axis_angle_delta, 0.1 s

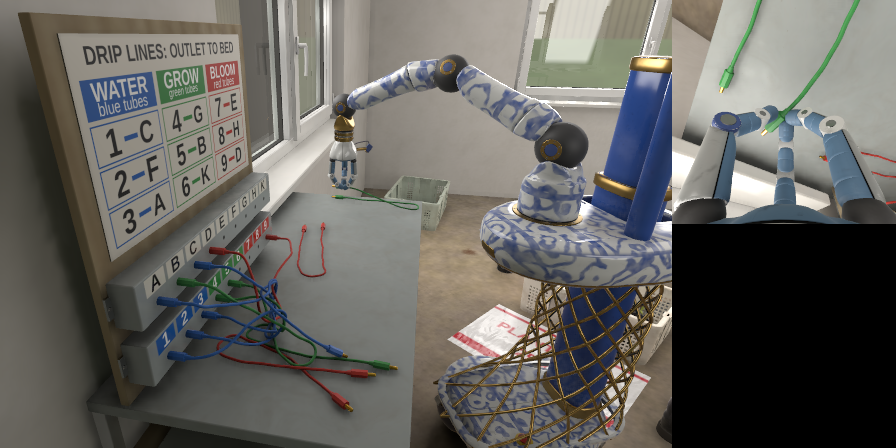R 493 -423 82, 0 0 -100, 28 96 0, 6, tips 0 -16 146, 7 6 145, -5 6 143. Base. Camera 755 881 529, -17 -90 -40, -98 18 0

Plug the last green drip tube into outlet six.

position: -0.6 3.2 1.5; rotation: 0.88 0.47 0.09 0.3; gripper: 0.0; thumb: 0.0 1.6 -0.8; index: -1.6 -1.2 -1.2; middle: 1.2 -1.0 -0.9
